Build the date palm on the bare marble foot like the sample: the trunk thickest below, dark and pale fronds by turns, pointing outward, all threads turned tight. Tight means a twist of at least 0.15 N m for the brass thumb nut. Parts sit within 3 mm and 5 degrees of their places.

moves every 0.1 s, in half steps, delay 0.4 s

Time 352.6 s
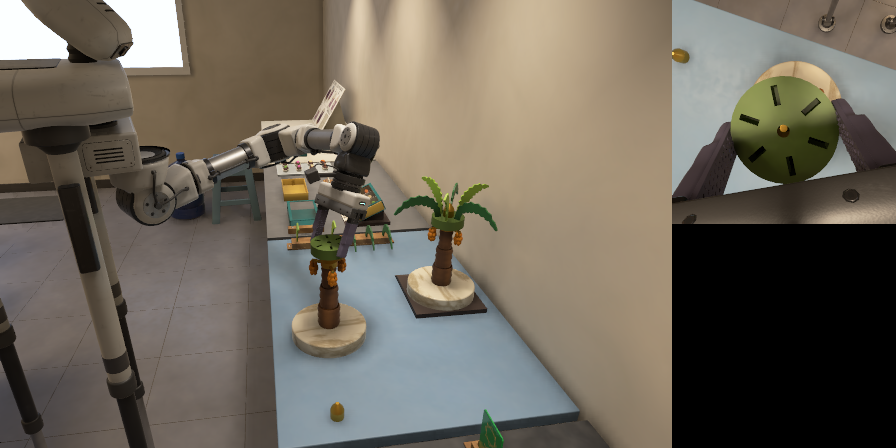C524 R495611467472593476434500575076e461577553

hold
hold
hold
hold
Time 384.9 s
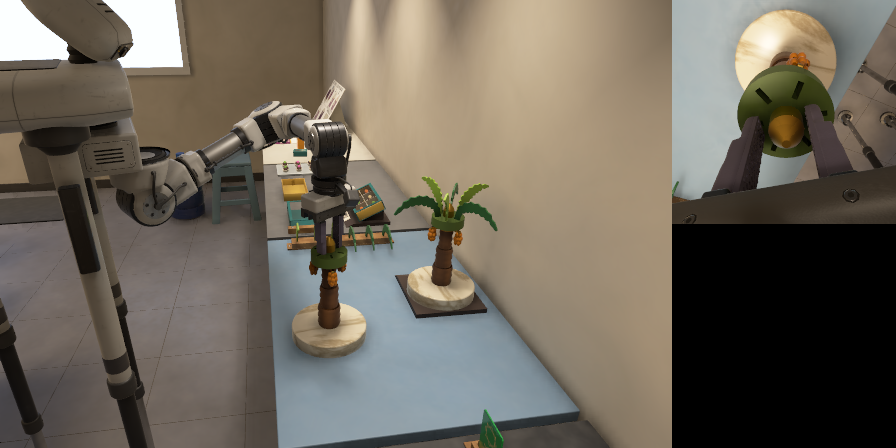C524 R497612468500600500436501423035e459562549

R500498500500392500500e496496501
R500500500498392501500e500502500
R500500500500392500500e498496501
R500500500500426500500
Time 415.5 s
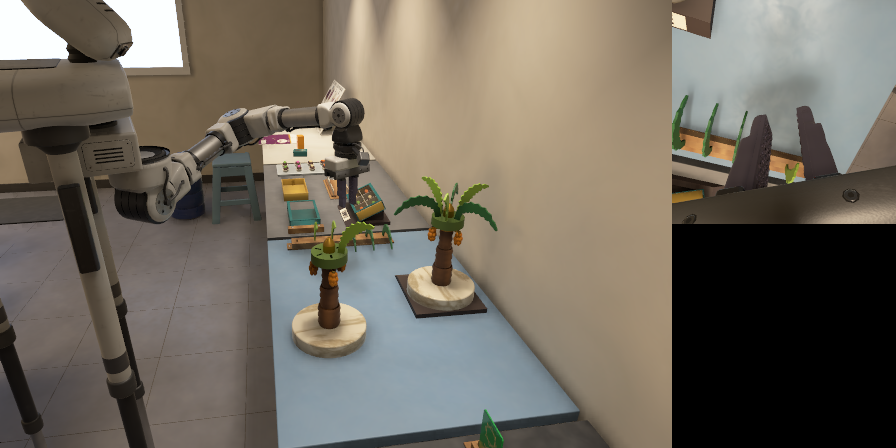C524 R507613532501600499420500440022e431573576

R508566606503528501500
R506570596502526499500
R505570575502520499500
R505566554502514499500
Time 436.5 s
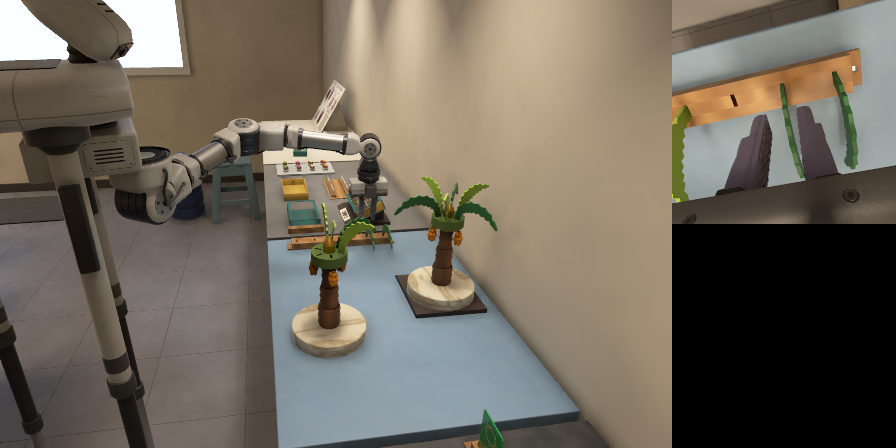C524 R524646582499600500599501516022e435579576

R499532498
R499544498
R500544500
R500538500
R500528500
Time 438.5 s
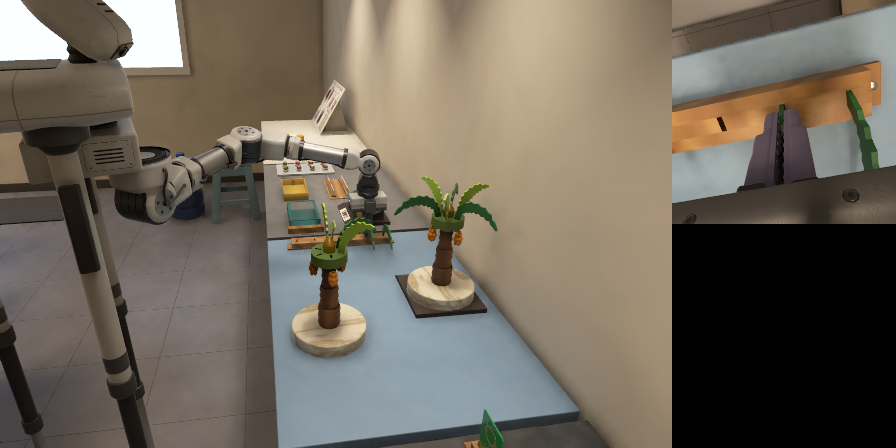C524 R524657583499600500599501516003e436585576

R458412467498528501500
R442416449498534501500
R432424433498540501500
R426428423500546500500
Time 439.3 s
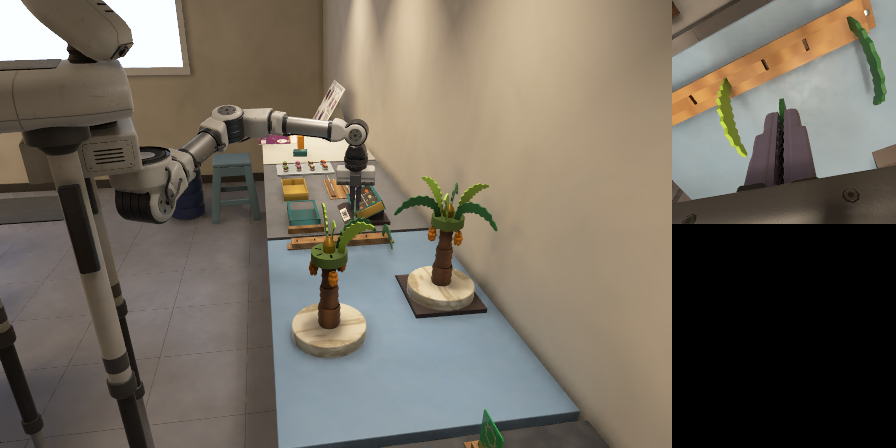C524 R512631572500600500600500490003e423569579

R435442400498562501500
R438444397499562503500
R444446395499562503500
R450448390498562501500
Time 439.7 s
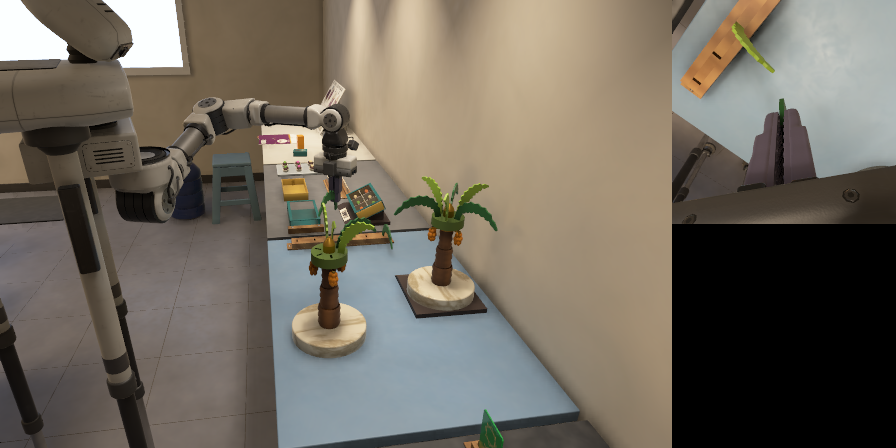C524 R497618554500600501589500454003e412565581

R457450386498562501500
R467450382498562501500
R480454377498560501500
R492458375498556501500e588480456
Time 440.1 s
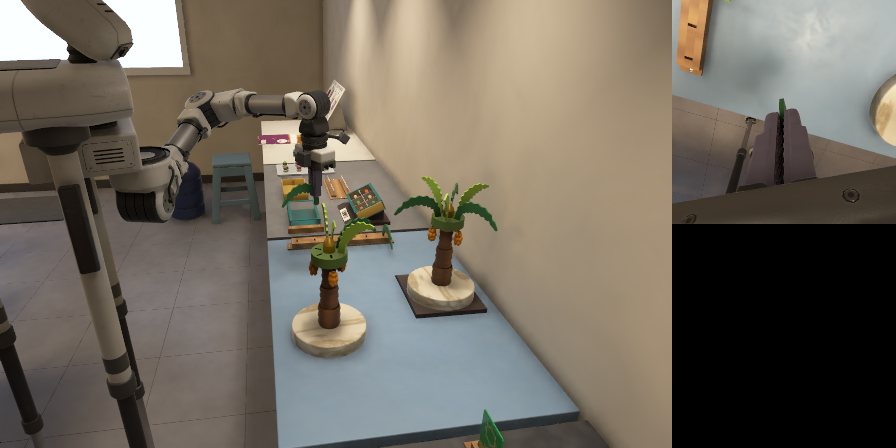C524 R485606534500600501560501420003e409560579

R504468373500552500500e599480444
R515478375500548500500e605486433
R526498381498544501500e617516431
R537518394498538501500e609528431
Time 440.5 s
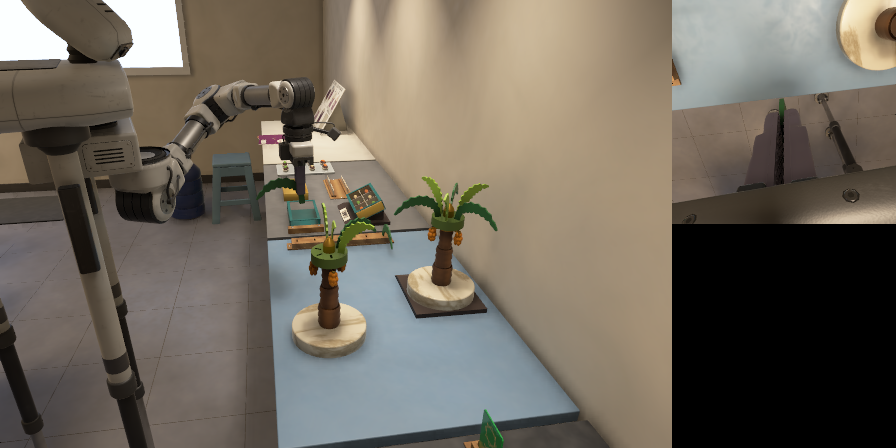C524 R478596510500600501521501402003e419556575

R540540419500530500500e583528443
R538550441499522498500
R527546464499514498500
R517534483499508498500
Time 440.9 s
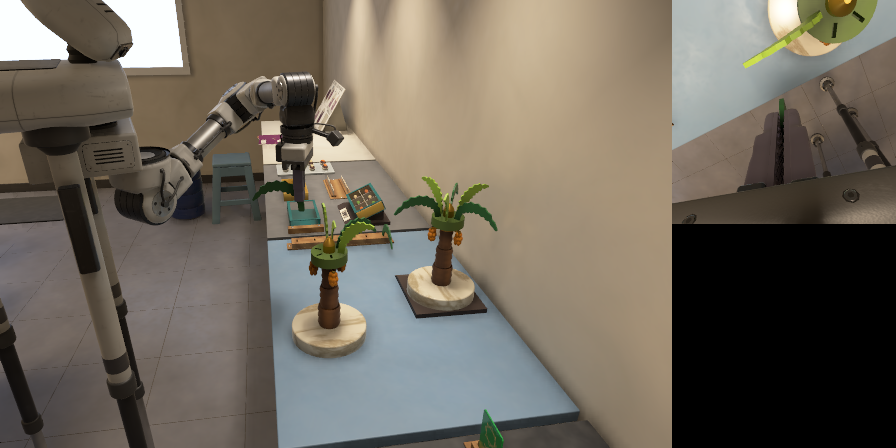C524 R481592484500600501485501401003e441554562

R509518495500504500500
hold
R500500500
hold
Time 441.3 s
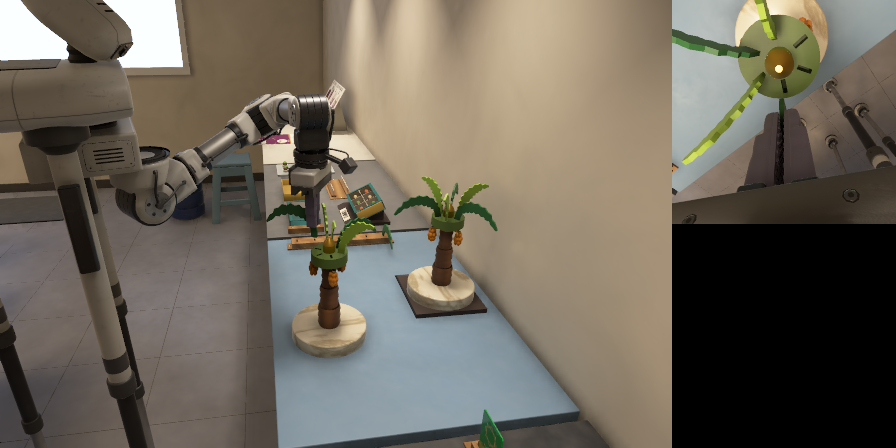C524 R488600471500600501468501405003e455559552

R500500500
R500504500
R502510499501500502500
R502512499
R502512499501500504500
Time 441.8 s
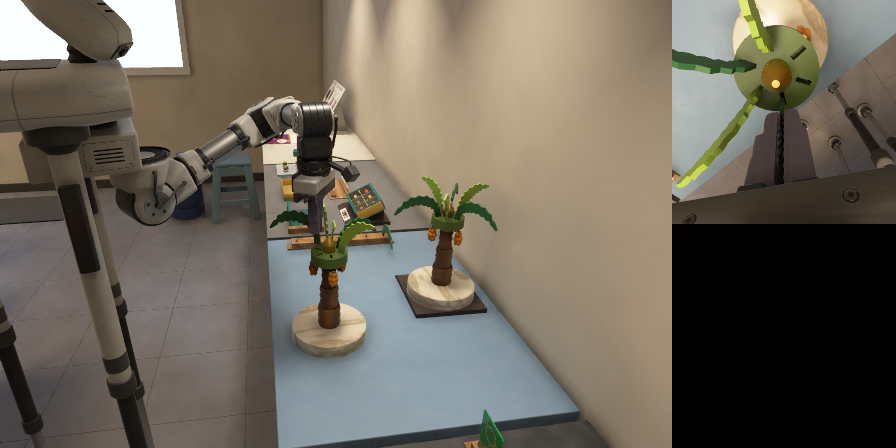C524 R489603470500600501467501406003e456560551

R501512502
R501512502
R500512500
R500512500
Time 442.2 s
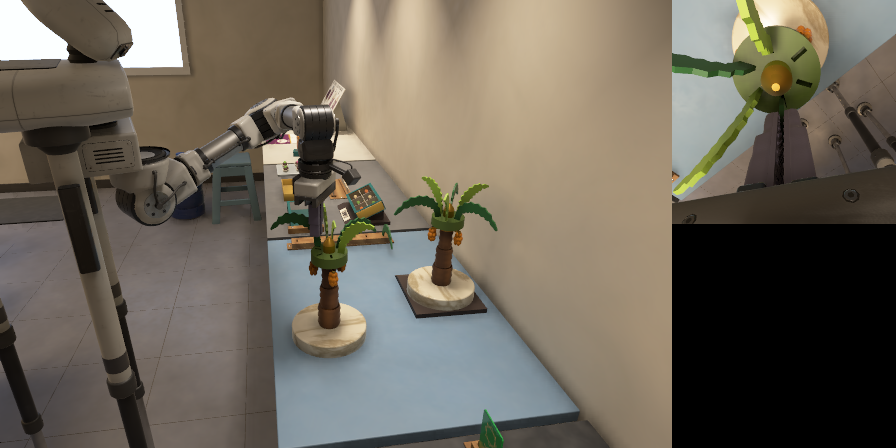C524 R490604470499600501467501406003e456561551

R500512500
R500512500
R500512500
R500510500
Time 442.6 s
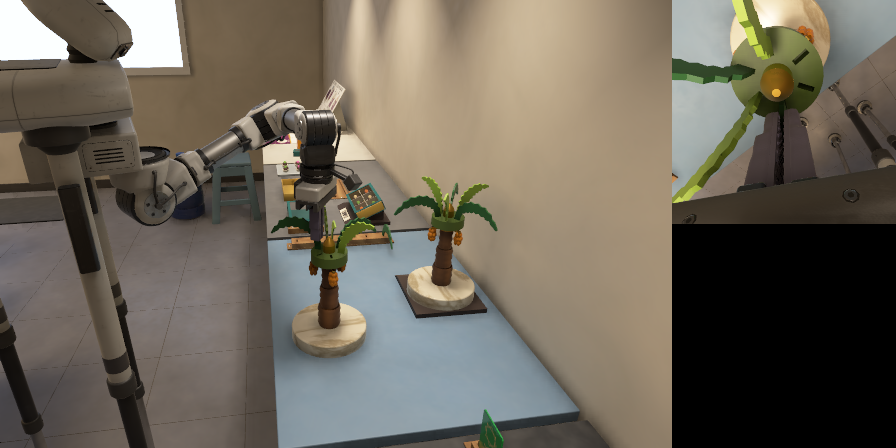C524 R490607470498600501467501406003e457562551

hold
R500504500
hold
hold
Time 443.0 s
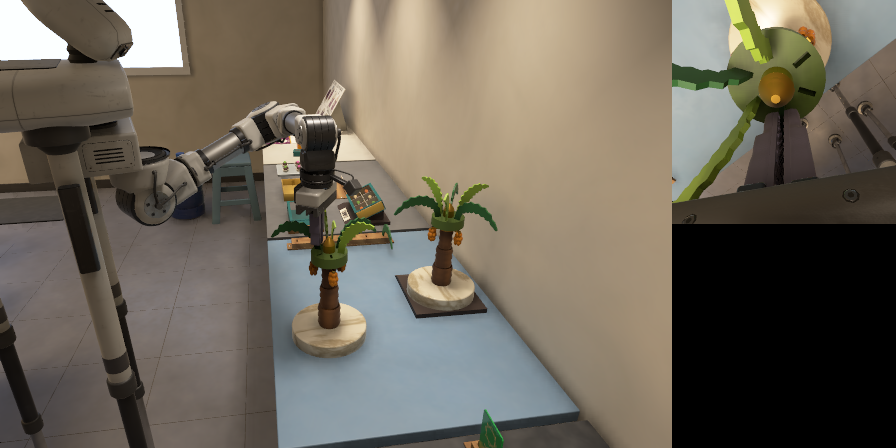C524 R490609470498600501467501406003e457563552

R500500500
hold
hold
hold
R500500500500500500511
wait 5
R500496500
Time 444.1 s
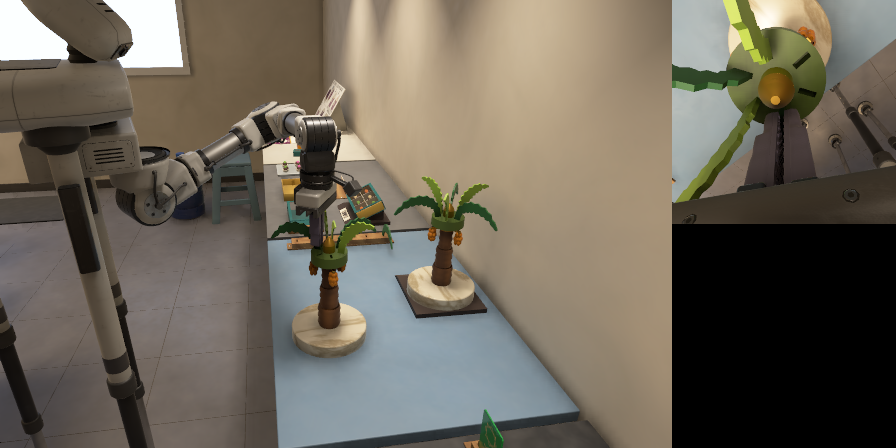C524 R490609470498600501467501406006e457563552

R500476500
R500452500500502500500
R500428504500504500500
R502414510500506500500
R502412527500508500500
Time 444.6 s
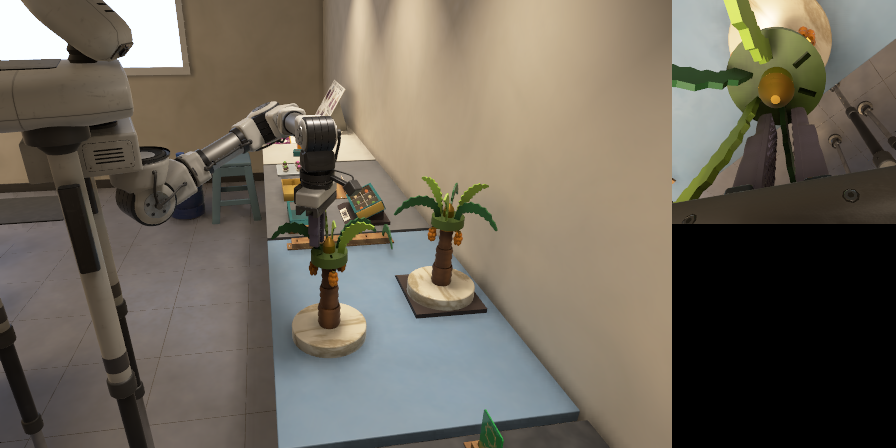C524 R490609470498600501467501406014e457563552

R502422546500512500500
R505442571500516500500
R508462591500520500508
R511484609500524500500e454522560
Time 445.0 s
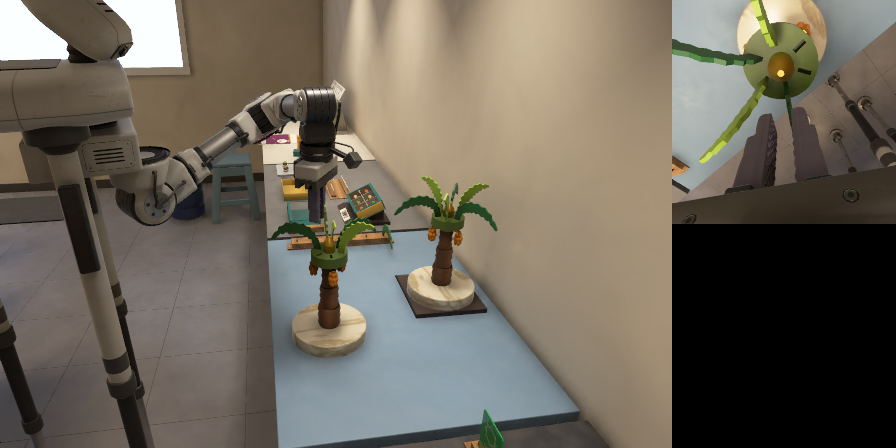C524 R490593472498600501463501407014e455557550

R510504622500528500500e439520566
R510522631502532499500e422512566
R510536631501534497500e421516562
R511548626499536498500e422518555
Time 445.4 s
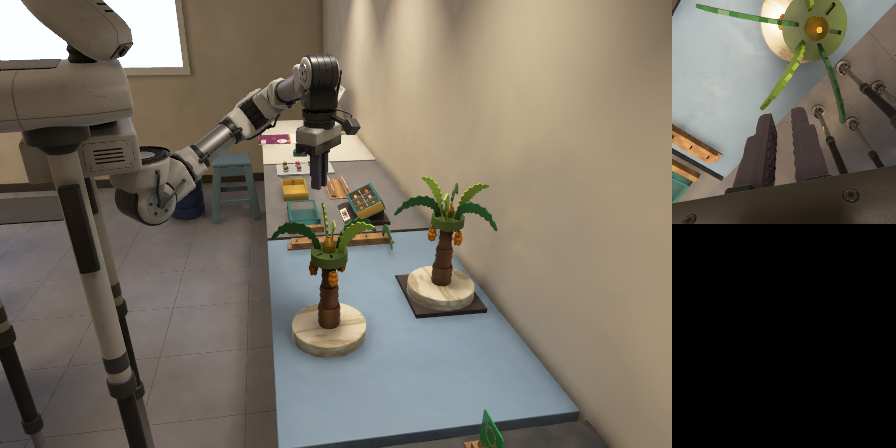C524 R491582487498600501452500412014e449556556

R511558620500538500500e424516548
R509568616502538499500e434524540
R509572614502538499500e444540538
R509578610499536498500e445534531
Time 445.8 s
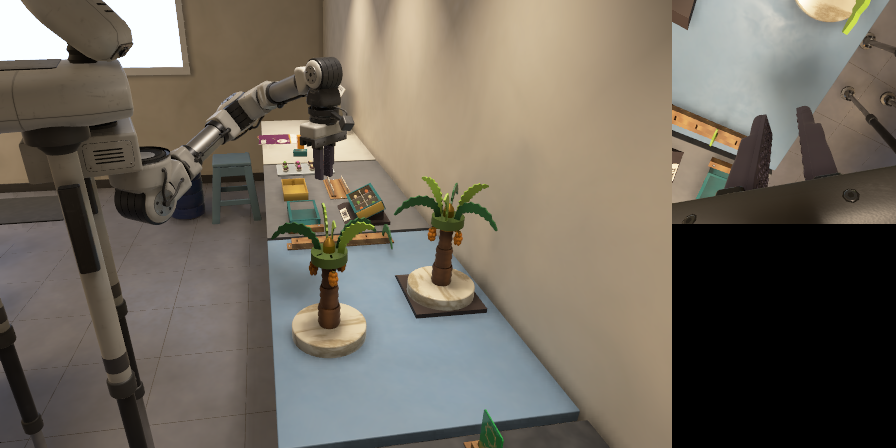C524 R493588514499600501433500425022e434560570

R508582608500536500500e453540528
R507586604502534499500e465554526
R507590600502532499500e470562524
R507594598500530500500
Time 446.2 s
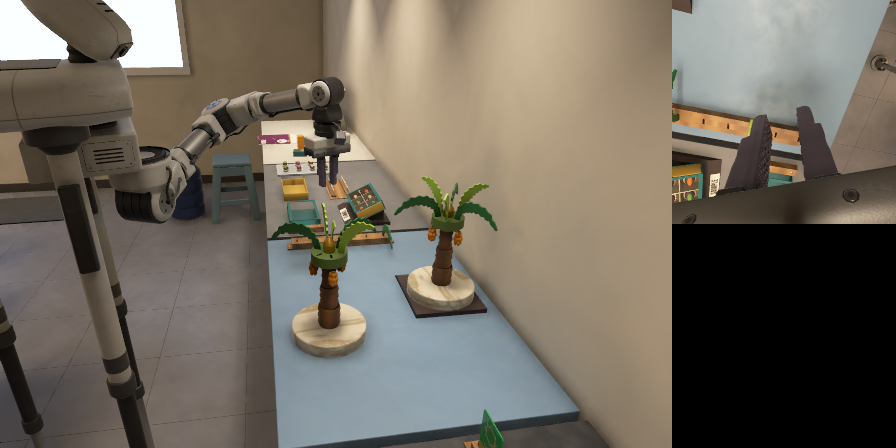C524 R494602538499600501416500446022e420566579

R507592593500528500500
R506586583500522500500
R507574570501516497500
R504552550502510499500
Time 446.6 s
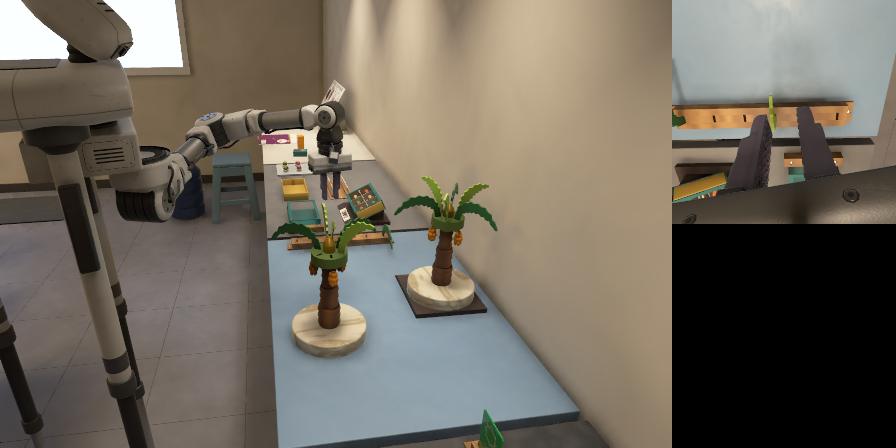C524 R496620559500600500405500468022e412576584

R502532529502506499500
R502514512
hold
R500500500
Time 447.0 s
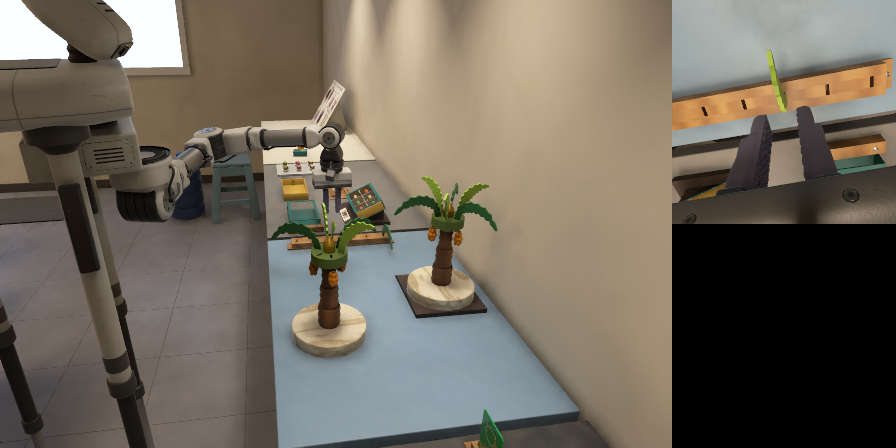C524 R497637576500600500402500482022e408587586

hold
R500504500
R499526498
R499548498
R499560498
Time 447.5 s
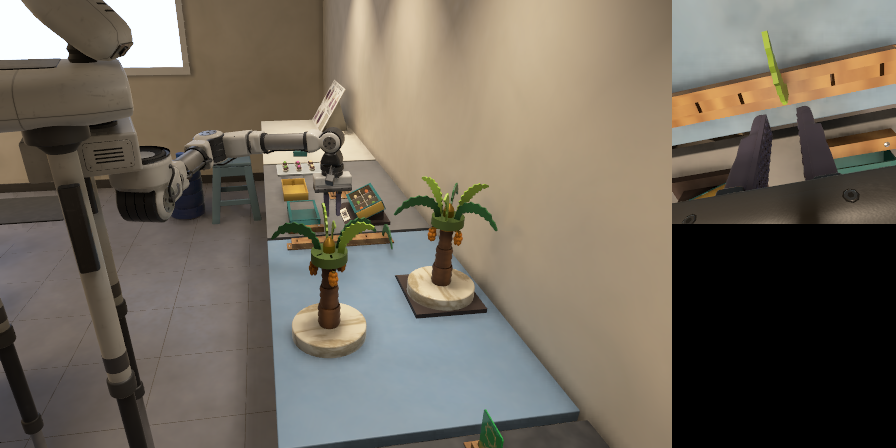C524 R497640578500600500401500483022e408589587

R500560500
R500552500500502500500
R500540500
R500522500
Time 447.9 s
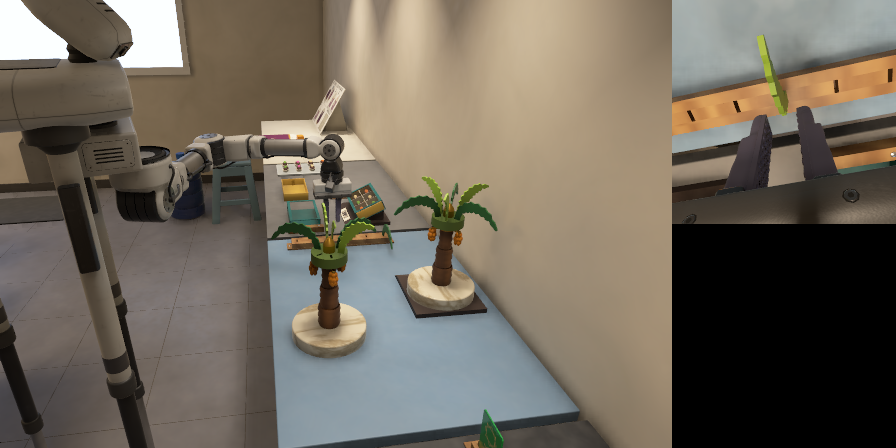C524 R497646578500600500401500483022e408592587

hold
hold
R500500500500500500478
hold
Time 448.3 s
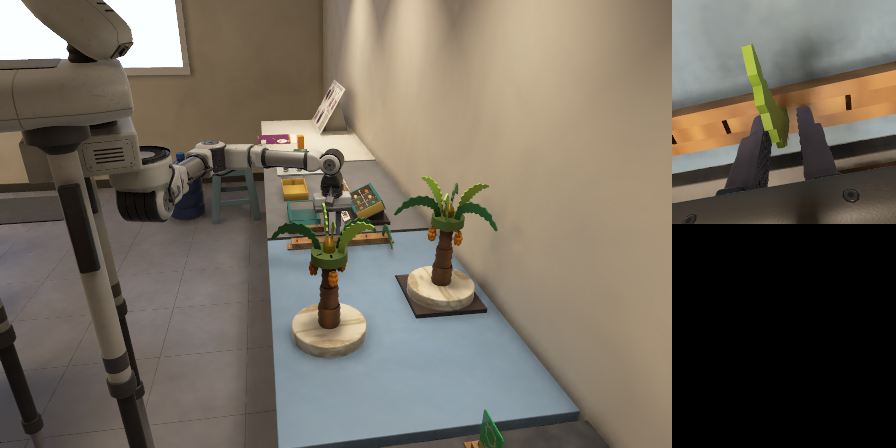C524 R497656578500600500401500484022e407597587

hold
hold
hold
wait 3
R500476500
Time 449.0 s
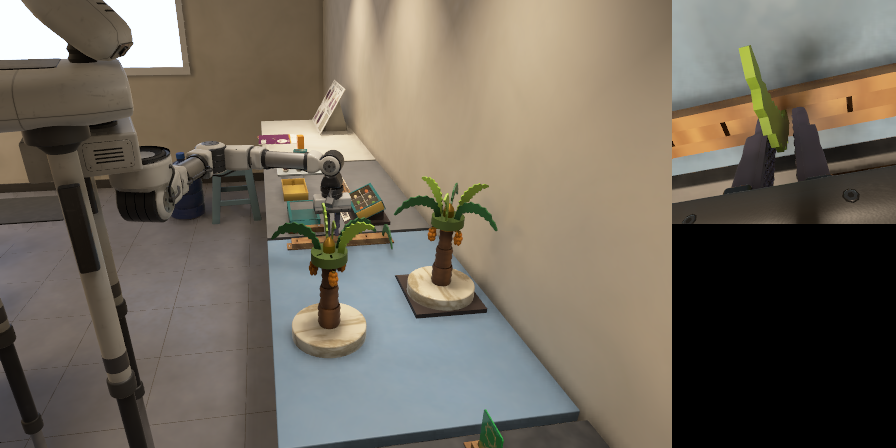C524 R497657578500600500401500484008e407597587

R497448497
R487420483500504500500
R476408464500510500500
R459404443500516500500
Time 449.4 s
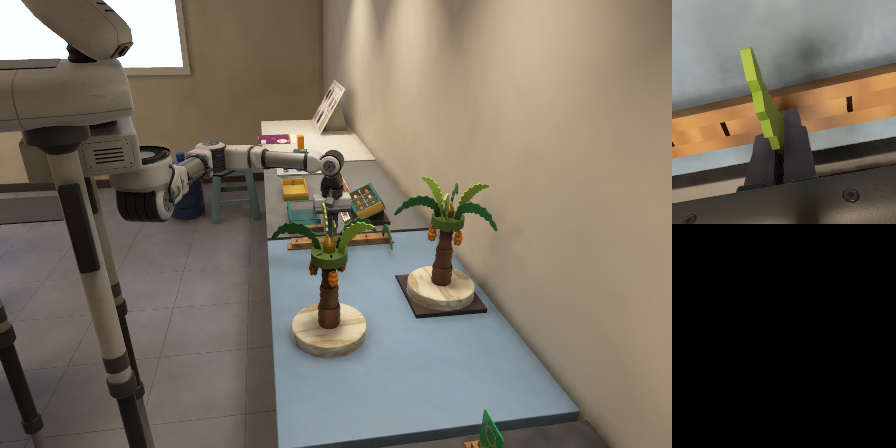C524 R497656578500600500401500484003e407597587

R447408426498520501500
R441414415498522501500
R440420409498524501500
R445424403498526501500e477434489
